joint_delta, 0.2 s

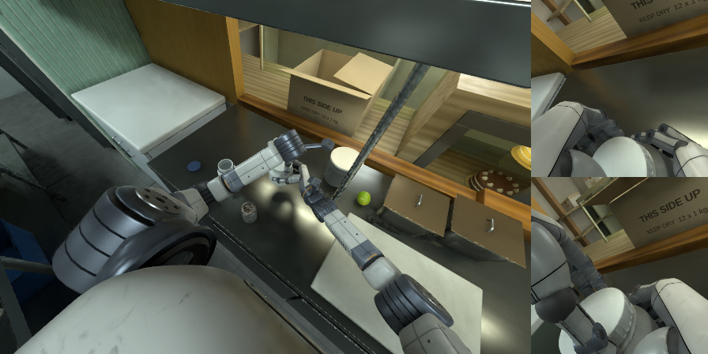R joints 42 -2 -79 53 29 5 91, 456 245 126, -14 94 -33, 99 15 2, 79, tips 15 1 124, 20 95 125, 4 96 125, -13 96 122, -28 92 108. L joints 22 28 -23 113 -1 -103 63, 463 237 171, 5 1 -100, -74 -67 -4, 68, tips 15 -5 125, 21 -86 126, 4 -90 125, -13 -86 122, -28 -85 109. Torso joints 719. Head 37 54. Camera 98 44 650, 46 35 -81, 61 -80 0

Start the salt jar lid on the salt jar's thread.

R500503501504500499501485t505564480i500461496m501478498r501489501l500500501 L502499502496506496496485t499482499i499509499m500506500r500503500l500499500
